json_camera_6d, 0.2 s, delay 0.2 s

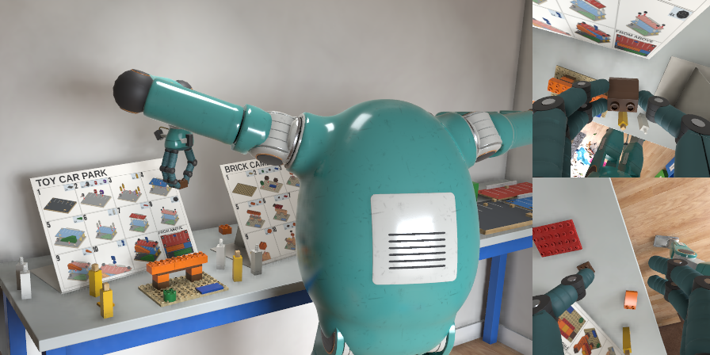R 442 74 2010, -3 97 25, 26 25 -93, 57, tips 0 -38 146, 12 37 147, -12 37 146. L -233 9 1841, -3 96 26, 58 -19 79, 28, tips 0 25 145, 12 -20 147, -12 -20 147. Base. Camera 714, 3 -97 -25
{"right": {"position": [0.442, 0.074, 2.010], "rotation": [0.964, -0.038, 0.264, 0.265, 0.245, -0.933], "gripper": 0.057, "thumb": [0.000, -0.038, 0.146], "index": [0.012, 0.037, 0.147], "middle": [-0.012, 0.037, 0.146]}, "left": {"position": [-0.233, 0.009, 1.841], "rotation": [-0.811, -0.180, 0.557, 0.585, -0.193, 0.788], "gripper": 0.028, "thumb": [0.000, 0.025, 0.145], "index": [0.012, -0.020, 0.147], "middle": [-0.012, -0.020, 0.147]}, "base": [0.000, 0.000, 0.000]}

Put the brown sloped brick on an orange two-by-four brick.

{"right": {"position": [0.442, 0.074, 2.010], "rotation": [0.964, -0.039, 0.263, 0.265, 0.246, -0.933], "gripper": 0.057, "thumb": [0.000, -0.038, 0.146], "index": [0.012, 0.036, 0.147], "middle": [-0.012, 0.037, 0.146]}, "left": {"position": [-0.261, 0.033, 1.747], "rotation": [-0.990, -0.063, 0.128, 0.140, -0.253, 0.957], "gripper": 0.013, "thumb": [0.000, 0.018, 0.144], "index": [0.012, -0.015, 0.146], "middle": [-0.012, -0.015, 0.146]}, "base": [0.000, 0.000, 0.000]}
